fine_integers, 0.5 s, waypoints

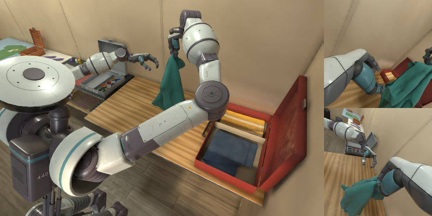R 803 -153 520, -1 1 -100, 57 82 0, 0, tips 21 51 151, 25 71 154, 5 65 152. L 863 54 360, -27 -89 -37, -96 29 0, 50, tips 22 -23 153, 30 -93 154, 6 -93 154. Base. Camera -77 -621 1006, 62 41 -67, 51 -86 -4
80331,-15289,52002,-9411,-29878,-52,0,2058,5080,15128,2528,7069,15422,501,6453,15214,86323,5442,36047,12184,-16388,8312,4979,2160,-2281,15336,2980,-9267,15442,574,-9333,15449,0,0,0

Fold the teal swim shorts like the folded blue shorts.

80314,-15287,52083,-9402,-29865,-54,0,2627,8128,13703,2901,4661,14382,620,5666,14819,86299,5438,36053,12186,-16389,8309,4995,2160,-2262,15335,2983,-9283,15443,572,-9323,15453,5,-14,0
